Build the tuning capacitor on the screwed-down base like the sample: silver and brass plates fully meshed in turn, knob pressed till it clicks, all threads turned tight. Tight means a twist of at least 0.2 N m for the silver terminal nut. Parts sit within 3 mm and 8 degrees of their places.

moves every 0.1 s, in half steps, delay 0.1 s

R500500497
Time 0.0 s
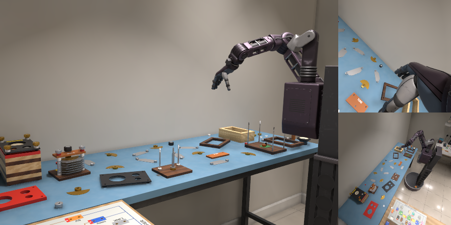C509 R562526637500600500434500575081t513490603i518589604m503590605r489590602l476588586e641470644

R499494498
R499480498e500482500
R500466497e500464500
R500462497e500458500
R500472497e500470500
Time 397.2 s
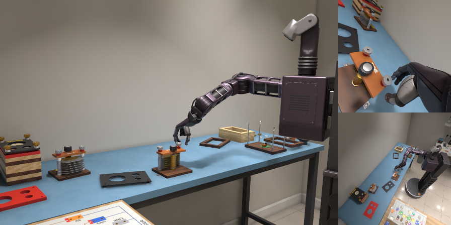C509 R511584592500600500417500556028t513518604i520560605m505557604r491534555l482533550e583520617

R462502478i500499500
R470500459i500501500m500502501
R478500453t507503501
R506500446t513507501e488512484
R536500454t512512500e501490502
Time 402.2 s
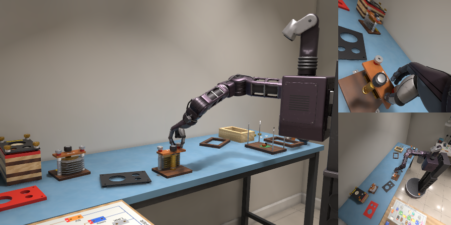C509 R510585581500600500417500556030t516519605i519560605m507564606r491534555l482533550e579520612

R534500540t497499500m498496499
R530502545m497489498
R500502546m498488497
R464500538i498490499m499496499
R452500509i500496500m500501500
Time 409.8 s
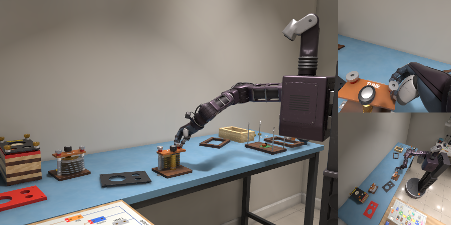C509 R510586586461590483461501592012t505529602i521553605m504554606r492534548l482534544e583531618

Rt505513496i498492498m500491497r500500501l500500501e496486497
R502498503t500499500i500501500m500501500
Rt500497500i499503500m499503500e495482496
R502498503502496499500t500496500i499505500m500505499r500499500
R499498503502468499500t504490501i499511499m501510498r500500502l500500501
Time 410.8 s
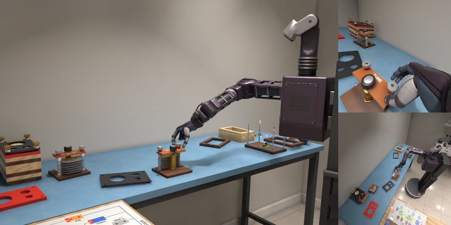C509 R510586587480591464413501550036t512515604i520563605m505563605r492535553l482534547e592524627

R497498499498452501500e503470501
R496494500499480503500r500499501l501499502
hold
hold
R501500497t500504500i500494500m500495500l500500501
R501502497
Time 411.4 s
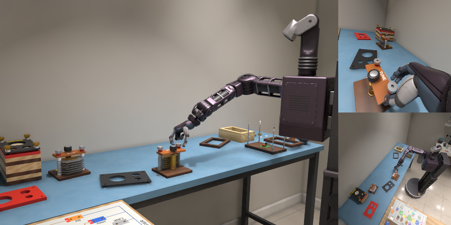C509 R509586587488591460404500529034t513516604i520563605m505563605r492534555l482532549e592520627

Rt500504500i500494500m500495500
Rt500504500i500494500m500494500
R501498497t500504500i500494500m500495500
Rt500504500i500494500m500494500
Rt500504500i499499500m500494500
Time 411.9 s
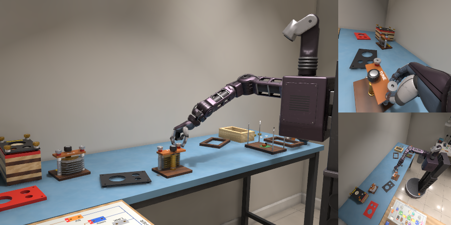C509 R509586587488591460404500529020t513521604i521554606m505554606r492534555l482533550e592521627

R503498496500504500500t501510498i498493498m500495498
R504498495500516500500t503531487i497483493m499486492r500500498l500500498
R504500495500530500500t507545471i496473486m499477485l501500498
R503498498500540500500t508547466i495471484m499475483r500500497
R502496499500542500500i494470484m499474484l501501498
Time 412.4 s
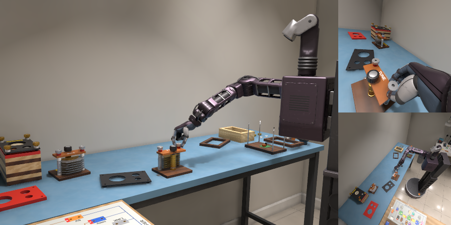C509 R510587587482591462410500543014t511526603i521553606m504552605r492534554l482533548e592524628

R502496499501542502500m500473483r500500498
R502496499501540502500t513544468r500500498l500500498e485504485
R500496500500540500500i493470483m499472482r500500498l500500498
R501496502500540500500
R503496501501540502500t518544468r500500498l500500498
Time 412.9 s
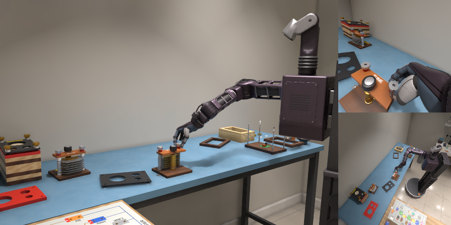C509 R509587586470591470431501573010t504528602i522550605m505552605r492534551l482533546e588527624

R504494500503540501500
R504494500502540499500e474496471
R507494501499538498500t522543467i493474484m498473481r500501498l500501499
R507494501500526500500e480476477
Rt525542468i493474484m498472480
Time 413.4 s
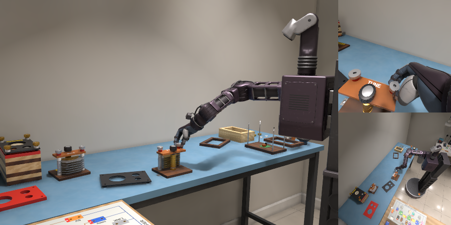C509 R509587586461591482459500591007t499531600i522547605m506552605r492534548l482534544e582527617

hold
Rm498471480r499501499l500501499
Rt523537475i493477486m498474483
Rt512518494i497490496m499488495r500501500
R506496503t500499500i500501500m500501500r501499501l500499501
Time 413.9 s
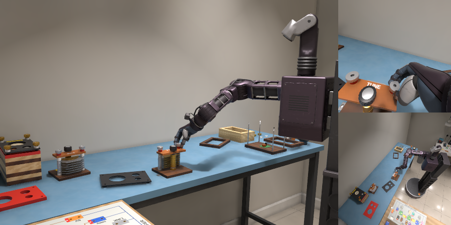C509 R509587586460590484461500592007t499530600i522547605m505552605r492535547l482535543e582526616

Rt500497500i500503500m500503500l500499501
R506496503499498498500t500496500i500505500m500504500
R505496504499474498500t506488502i500513499m500511499r500500502l501499502
R501498502500442500500t511487503i498514499m500511499r499501504l501498502
R499498503500424500500t511491503i497511499m500506499r499500504l500499504e543484547
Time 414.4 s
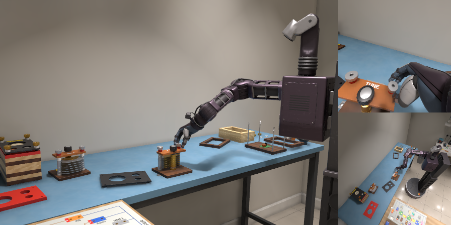C509 R510586587463591479450500587024t501522602i523557605m505560606r492534549l482534544e586525621

R499500503500420500500t508497502i497503501m500501500
R498500501500420500500t504500501i499499501m500498500r500500502l500500502e529472527
R497500499499420498500i500498501r500500502l500500501
R497496499500446500500t502500500l501500501
R497494499499476503500t501500500r500500502l500500501
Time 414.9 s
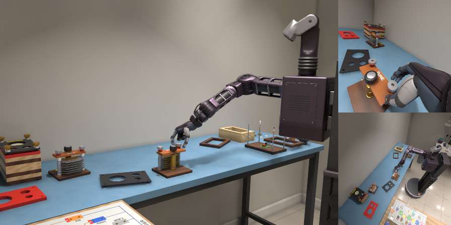C509 R510587587486591460406501534034t511516604i520563605m505563605r492534553l482533548e591518626

Rl500500501
R499498498l500500501
Rr500499501l500500501
Rt500503500i500496500m500497500
R501500497t500504500i500494500m500495500
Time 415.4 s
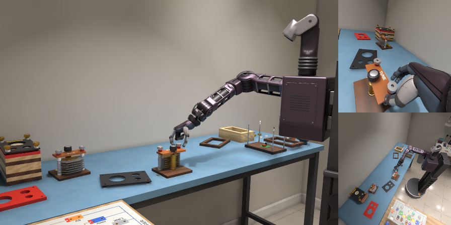C509 R509586587488591459404500530034t512516604i520563605m505563605r492534555l482533549e591517626

Rt500504500i500494500
Rt500504500i500494500m500495500
Rt500504500i500494500m500496500
Ri500494500m500495500
Rt500504500i500499499m500495500
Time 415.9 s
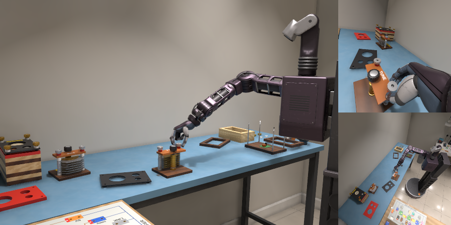C509 R509586587488590459404500530021t512522604i521554606m505555605r492533556l482533550e591517626

Rt500499500m500495500
R503498496500502500500t502516495i498489497m500493497r500500499
R503498496500514500500t504533485i497480493m499486492r500500498l501501498
R503498496502528499500t506540478i496476490m499481489r500500497
R503498496501538502500t505536481i495478490m499483490
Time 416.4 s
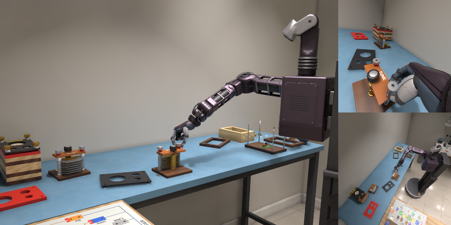C509 R510587587484591461408501539014t512525603i522552605m504552604r492533554l482533548e591520626

R502496499501540502500t507537479i494476489m501482490r500500498l500500498
R500496500500540500500t508537479r500500498
R499496498500540500500t509538478i492476489m500480489r500500498l500500498e486508487
R503498501501540502500t512542473i493474486m503479487r500500498l500501498
R503498501503540501500t515544468i493471483m503476484r500500498
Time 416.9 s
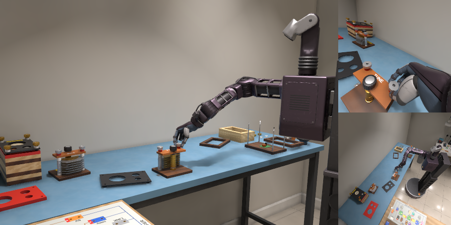C509 R510586586471590469427501569011t507528602i522550606m504553605r492533551l482534546e589524624

R500498500503542501500r500500498l500501498e476504477
R501498502500542500500t516542469m499473482r500501498
R502496503500542500500t518542470l500501498
R504496503500540500500e473496469
R505494502503528501500t522542469m499475484r500501499
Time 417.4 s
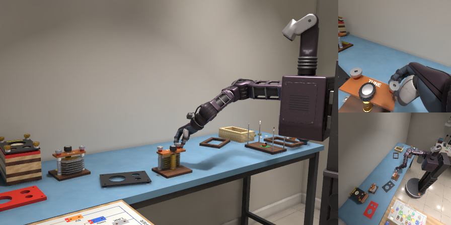C509 R509587586462590481456501590007t500530601i521547605m505552604r492534548l482535543e583526617

hold
R506494503500504500500t526541469m498474483
hold
Rt525540471i494476486m499476485r499501499
Rt513520493i496488495m499488495r500501500
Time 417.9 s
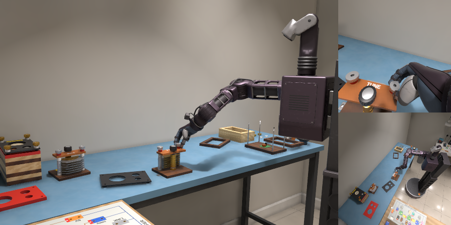C509 R509587586461590483461500592007t500530601i521547605m505552604r492535547l482535543e582526616

Rt499500500i500501500m499500500r500499500
R506496503t499498500i500502500m499502500r500499500
R506496503t500496500i500504500m500504500
R505496504502478499500t506488501i500512499m500511499r500500502l500499501e515488519
R501498502502444499500t511486503i500513499m501513500r500499503l500498504
